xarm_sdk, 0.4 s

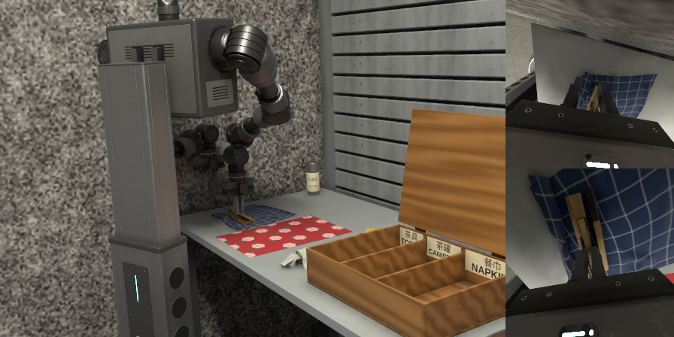R 406 60 36, 0 0 -100, 91 -43 0, 8. L 423 206 110, 0 0 -100, 90 -43 0, 30. Base. Camera -1255 -1229 639, 79 58 -21, 58 -81 -6
right.set_servo_cartesian([406.2, 60.4, 35.8, -179.9, 0.1, 64.8])
right.set_gripper_position(61)
left.set_servo_cartesian([423.2, 206.1, 110.1, 180.0, 0.0, 64.8])
left.set_gripper_position(233)
base.move(0.0, 0.0, 0.0)

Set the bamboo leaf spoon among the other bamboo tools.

right.set_servo_cartesian([406.6, 60.6, 31.5, -179.9, 0.1, 64.8])
right.set_gripper_position(2)
left.set_servo_cartesian([423.2, 206.1, 110.1, 179.9, 0.0, 64.8])
